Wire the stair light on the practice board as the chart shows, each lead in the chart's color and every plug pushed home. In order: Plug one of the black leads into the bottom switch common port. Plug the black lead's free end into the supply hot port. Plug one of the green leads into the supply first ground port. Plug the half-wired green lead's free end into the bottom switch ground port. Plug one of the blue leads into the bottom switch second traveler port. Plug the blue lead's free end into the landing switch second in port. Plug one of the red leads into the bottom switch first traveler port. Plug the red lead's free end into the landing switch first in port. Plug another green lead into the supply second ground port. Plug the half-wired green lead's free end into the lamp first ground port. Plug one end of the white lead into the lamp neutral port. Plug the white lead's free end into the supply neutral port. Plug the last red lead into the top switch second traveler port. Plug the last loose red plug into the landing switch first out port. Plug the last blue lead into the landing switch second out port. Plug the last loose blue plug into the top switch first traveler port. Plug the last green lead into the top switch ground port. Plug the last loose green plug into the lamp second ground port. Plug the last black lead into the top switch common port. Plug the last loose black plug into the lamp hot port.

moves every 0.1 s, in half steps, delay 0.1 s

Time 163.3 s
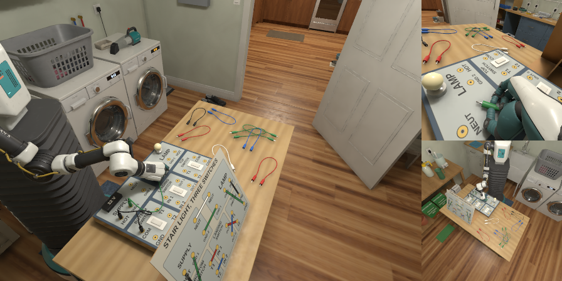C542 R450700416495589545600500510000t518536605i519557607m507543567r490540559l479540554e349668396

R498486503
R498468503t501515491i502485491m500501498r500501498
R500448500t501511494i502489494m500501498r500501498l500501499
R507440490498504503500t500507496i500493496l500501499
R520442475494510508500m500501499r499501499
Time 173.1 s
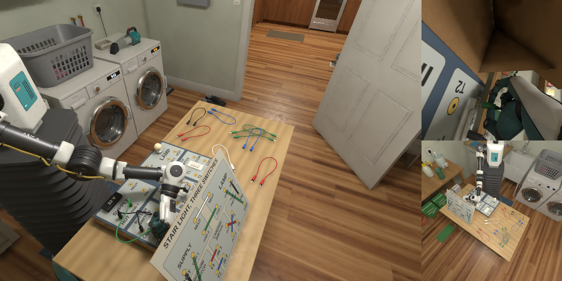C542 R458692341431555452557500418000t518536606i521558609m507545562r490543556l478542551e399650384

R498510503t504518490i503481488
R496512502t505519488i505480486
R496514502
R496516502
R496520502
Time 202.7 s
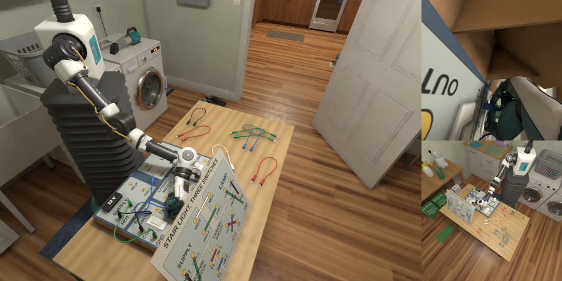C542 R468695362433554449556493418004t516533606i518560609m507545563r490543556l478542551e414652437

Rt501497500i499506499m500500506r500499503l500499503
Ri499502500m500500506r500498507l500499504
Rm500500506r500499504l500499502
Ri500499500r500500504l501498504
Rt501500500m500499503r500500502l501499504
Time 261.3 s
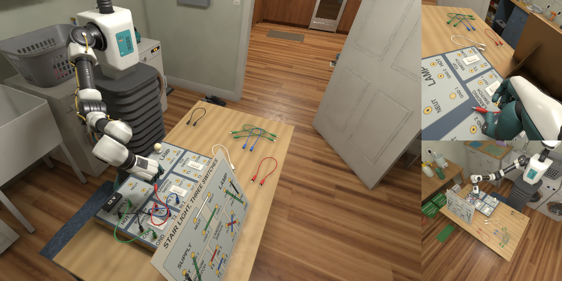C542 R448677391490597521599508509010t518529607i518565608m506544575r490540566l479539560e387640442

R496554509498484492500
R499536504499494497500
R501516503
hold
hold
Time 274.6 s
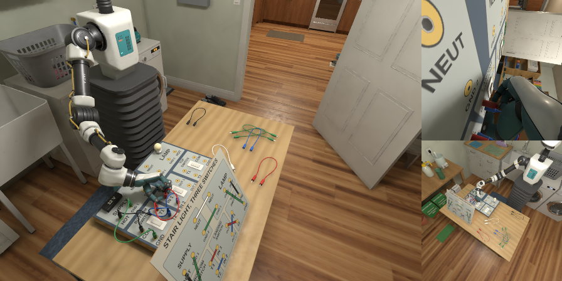C542 R464694380566555448564495576010t518529607i517565608m506544578r490540566l478539560e373652449

R475456522
R473438525m500500499
R478422521m500499498
R487408513502502497500
R496396502506504495500m500500498
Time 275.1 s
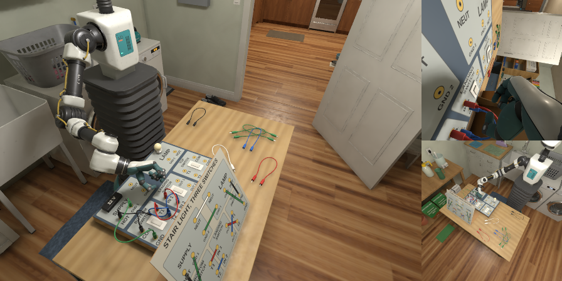C542 R459680385566555448565495576010t518529607i518564608m506544577r490540566l478539560e359652448

R502388494513510492500m500500498
R506384487520518489500
R507400483525528488500m500500498
R507430478529536486500
R506470477528542483500
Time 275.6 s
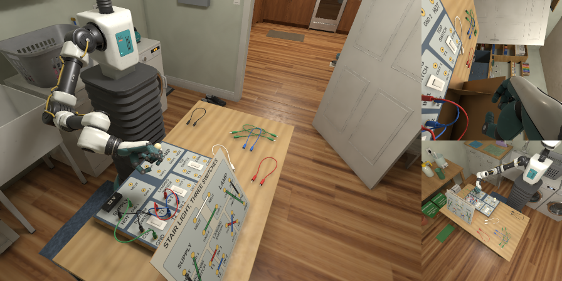C542 R459653381561558446576477562010t518529607i518564608m506544575r490540566l478539560e353644442

R505508479530546482500
R501532484525540481500
R501536491520532482500
R501526496512520489500
R500512500506508495500
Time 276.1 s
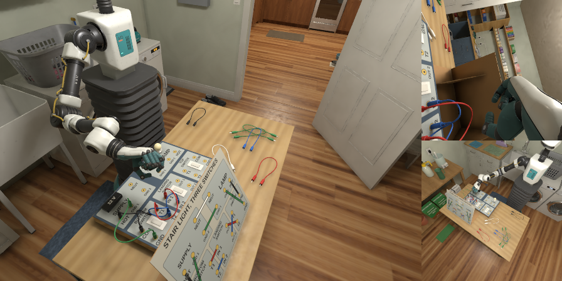C542 R459657376551563442585454525010t518529607i518564608m506544574r490540566l478539560e355651448

hold
hold
hold
B499503501
B496510502
B492521504
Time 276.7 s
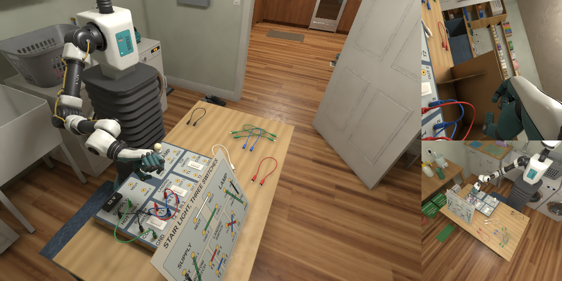C542 R459658376551563442585452523010t518529607i518564608m506544574r490540566l478539560e356652449

B488531507
B484539509
B482546511
B481549511
R498498499 B480550511
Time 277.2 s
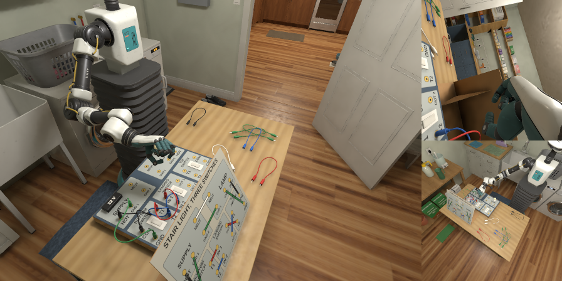C542 R468658397553563443584453526010t518529607i518564608m506544574r490540566l478539560e362652467

B481547511
B483543510
B486536508
B489527506
B493516504
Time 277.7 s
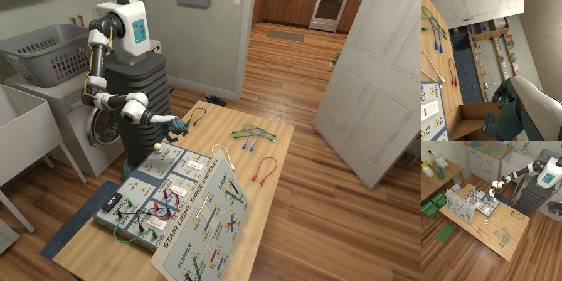C542 R478658426555563445583453529010t518529607i518564608m506544574r490540566l478539560e369652492

B498507502
B501508501
B504518502
B506531504
B507542505
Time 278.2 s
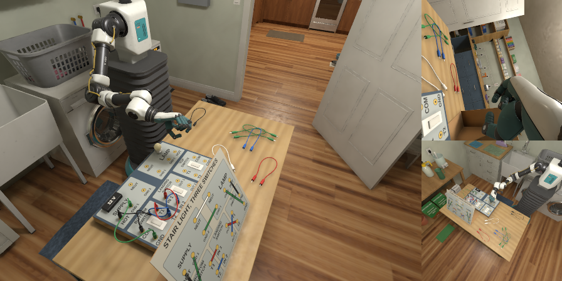C542 R481659431556563446583452529010t518529607i518564608m506544574r490540566l478539560e373652499

B508551507
B510558508
B511562508
B511564508
B510562508
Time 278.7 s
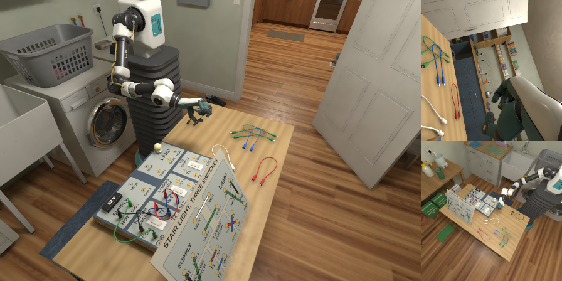C542 R504658459557563447582453532010t518529607i518564608m506544574r490540566l478539560e393652521

B510559508
B509555507
B508548506
B506538505
B504527504
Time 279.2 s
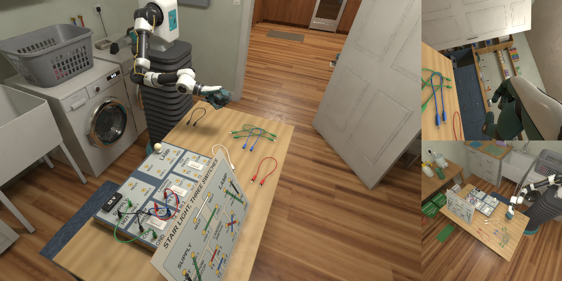C542 R526658487558563449581453534010t518529607i518564608m506544574r490540566l478539560e414652546

B502515502
B503506501
B507502501
B514505502
B522509504
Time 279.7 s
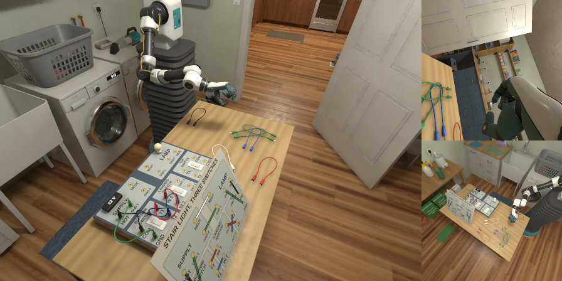C542 R532658494559563449581452535010t518529607i518564608m506544574r490540566l478539560e420652552

B529513505
B536516507
B541518508
B544519508
B545519508
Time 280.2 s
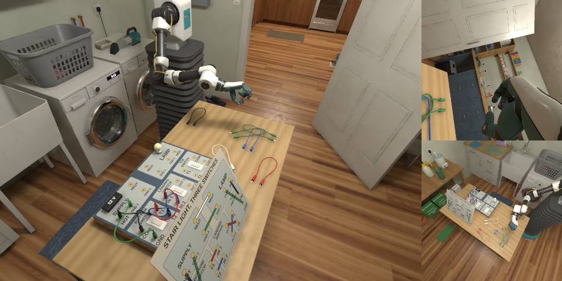C542 R555658496560563451580453537010t518529607i518564608m506544574r490540566l478539560e441652552

B546519508
B545519508
B542518508
B539517507
B534515506
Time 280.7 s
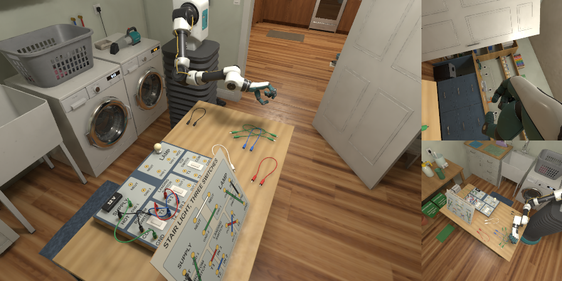C542 R586658499561563453579453539010t518529607i518564608m506544574r490540566l478539560e470652551

B527512505
B519509504
B511505502
hold
hold
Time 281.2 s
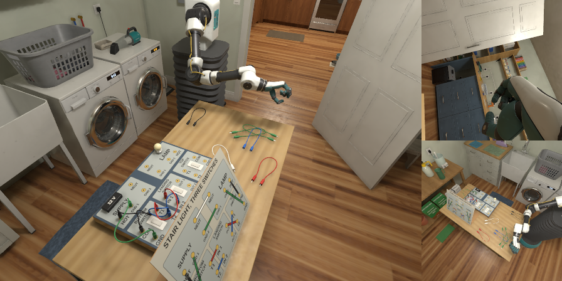C542 R603658502562563454578453540010t518529607i518564608m506544574r490540566l478539560e485652552

hold
hold
hold
R502508497509508504500
R496520488520516506500
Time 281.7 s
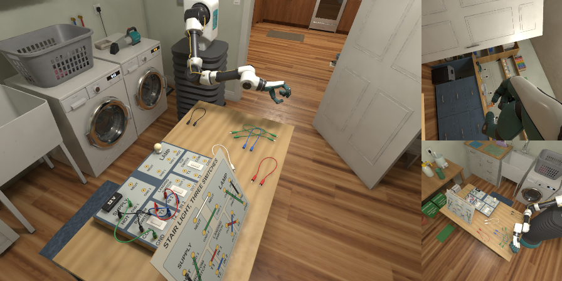C542 R602658501562563454578453540010t518529607i518564608m506544574r490540566l478539560e486652552

R492534480532524510500
R490542476539530510500
R490546476542536509500
R490546479542540509500
R492544483540542508500
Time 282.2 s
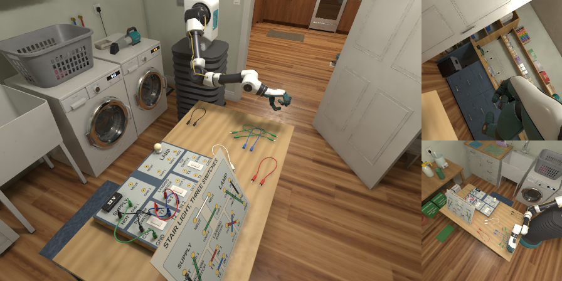C542 R600669496546580463588452506010t518529607i518564608m506544574r490540566l478539560e492654555

R491542484539542507500
R491538489537544506500
R490538490535546505500
R491536492534548504500
R492534494530548501500
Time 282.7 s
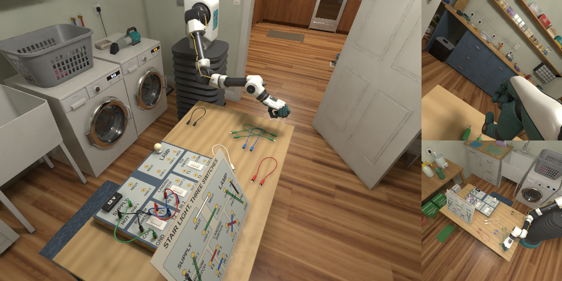C542 R597682492529594480583465456010t518529607i518564608m506544574r490540566l478539560e500657560

R492530497527550499500
R494528498526554498500
R496524499523554499500
R494522501519554496500
R495518504516556494500
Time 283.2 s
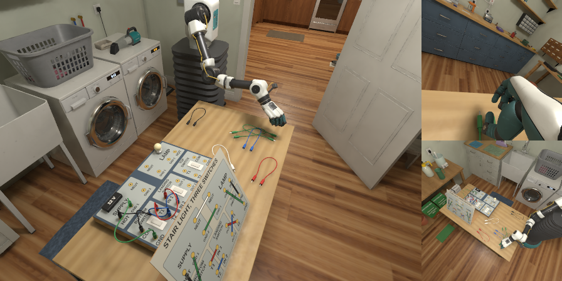C542 R595691491523597494552482416010t518529607i518564608m506544574r490540566l478539560e509658565

R495516507512556493500
R497510508507556493500
R499508509504558491500
R500502510501558488500
R502496511497556486500
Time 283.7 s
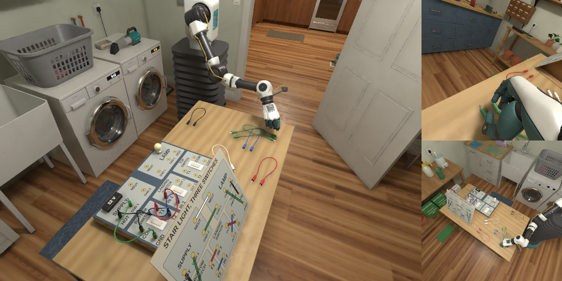C542 R595696491527596491501490400010t518529607i518564608m506544574r490540566l478539560e519658572

R503490514491554484500
R504490515489550485500
R504502515489540488500
R504516512490528490500
R501526506495516494500
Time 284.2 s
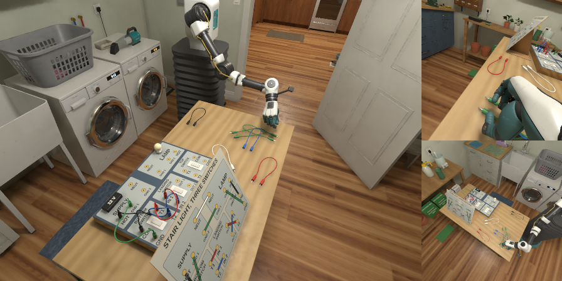C542 R596695494530591471455487412010t518529607i518564608m506544574r490540566l478539560e528656578

R501526503
R499514502
R498502503
hold
hold
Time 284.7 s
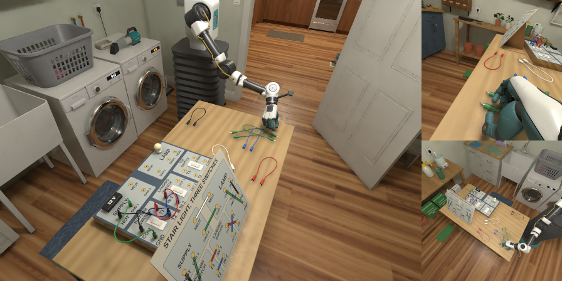C542 R596701494531589467449486415010t518529607i518564608m506544574r490540566l478539560e530655579

hold
R491512492498502499500
R482526483498504496500
R484528484498504496500
R490524493
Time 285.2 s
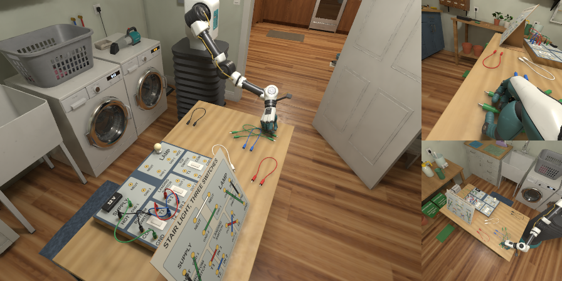C542 R594705491531589466447486416010t518529607i518564608m506544574r490540566l478539560e529654578

R497518501
R498516503
R499508504
hold
hold
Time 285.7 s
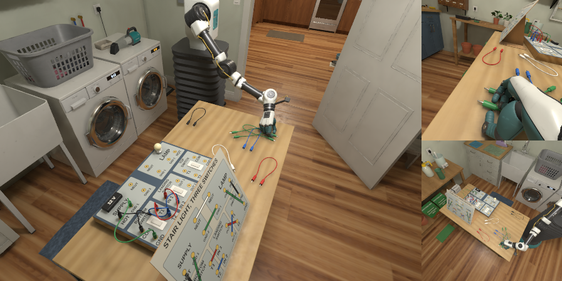C542 R594709491532588465447486417009t518530606i518564608m506544574r490540566l478539560e530653577

hold
Rt499504501i501495500
hold
Ri500495500
Ri500495500
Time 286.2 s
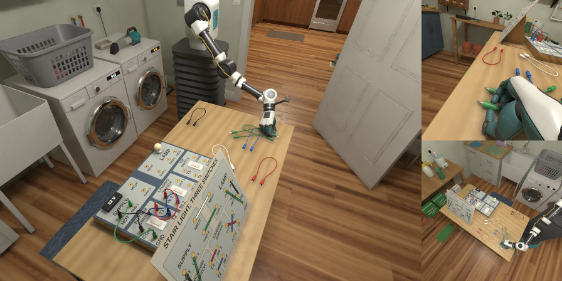C542 R594709491532588465447487417004t518533606i518560608m506544574r490540566l478539560e531653577

Rt499502500i500495500
Rt499498500i500499499
Rt500505497i502493495m500500499r500500498l501500499
R496502502t501512493i503487491m500500497r500500497l501500497
Rt501517491i503484490r500500497
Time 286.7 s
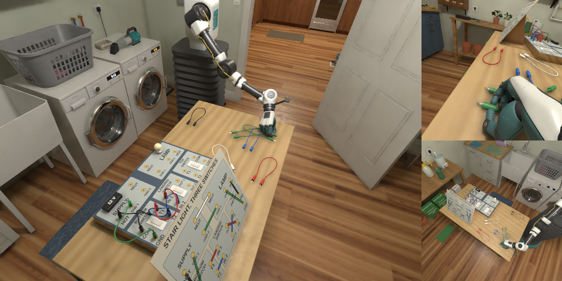C542 R594709491532588465447487417001t519534605i519557607m506543573r490540565l479539559e531653577

Rm500500497r500500497l501500497
Rt501518491i504483490m500500497r500500497l501501497
Ri503482489m500500497r500500497
Rm500500497r500500497l500500498
Rm500500497r500501497l500500498
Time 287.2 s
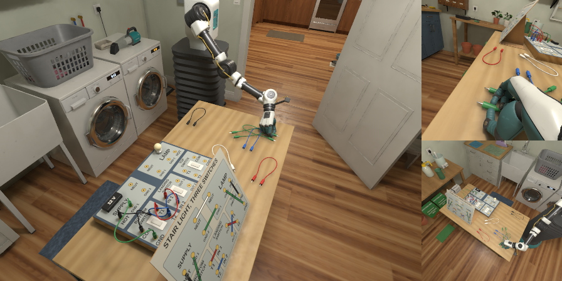C542 R594709491532588465447487417000t519535606i519557608m506544568r490540561l479540554e531653577

hold
R496500502t501518489m500500497r500501498l500501498
R496496502
R496486502m500501498r500501498l500501499
R498472503t501516490i503484489l500501499
R498454503499500502500t501512493i502488492m500501498
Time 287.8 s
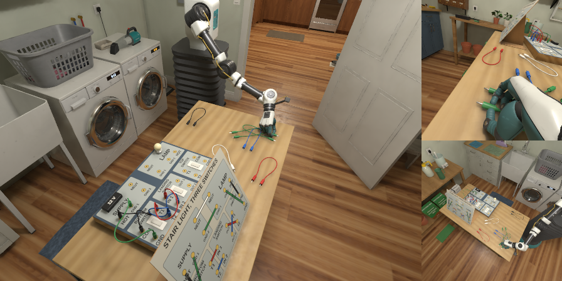C542 R594708491532588465447486417000t518535606i519557608m506544564r490541557l479541552e530654577

R496442502499500504500t500508496i501492495m500501498r499501499l500501499
R494432501502498508500m500501499
R491426503504496515500r499501499
R487422501504494522500t501508496
R484420501505492528500t501509495i502491495r500501500
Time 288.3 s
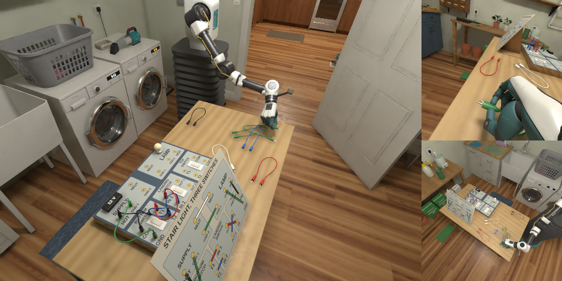C542 R592694491526591467449484416001t518535606i518557608m506545562r490543556l478542550e528655577

R483424503507492529500t501508495i502492495
R482424502509490533500t501509495i502491495
R482426502508490534500t501511494i502489493m500500501
R482424502507490536500t501508496i501492495
R479426503507490536500
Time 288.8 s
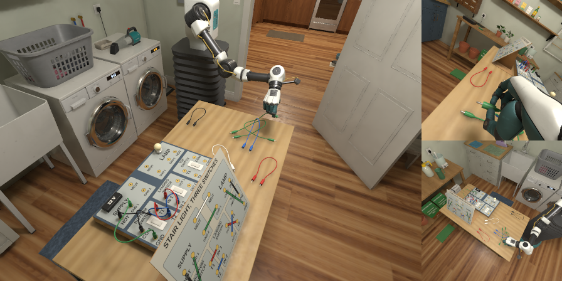C542 R587675491503596474462477411001t518535606i520557608m506546562r490543556l478542550e532650573

R479426503508490534500
R480428501508490534500
R480426501507490536500
R481428504507490536500
R481428504508490534500
